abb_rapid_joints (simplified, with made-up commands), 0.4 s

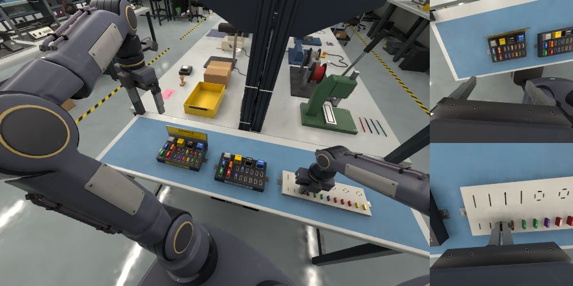R joints 5 41 27 101 -44 57 32, 460 -113 33, 0 0 -100, 27 -96 0, 4. L joints 9 -6 -14 77 -20 100 -28, 298 456 338, 0 0 -100, 0 -100 0, 110. Torso joints 480. Base. Camera 39 41 650, 56 34 -76, 52 -85 0
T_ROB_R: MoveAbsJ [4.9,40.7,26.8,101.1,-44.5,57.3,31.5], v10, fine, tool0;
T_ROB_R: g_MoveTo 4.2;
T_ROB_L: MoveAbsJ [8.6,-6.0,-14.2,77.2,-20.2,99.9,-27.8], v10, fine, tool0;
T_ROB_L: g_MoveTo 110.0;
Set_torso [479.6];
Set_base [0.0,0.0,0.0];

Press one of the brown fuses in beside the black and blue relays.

T_ROB_R: MoveAbsJ [4.3,38.9,27.8,100.3,-42.7,59.8,30.8], v30, fine, tool0;
T_ROB_R: g_MoveTo 0.0;
Set_base [-0.1,-0.1,0.0];
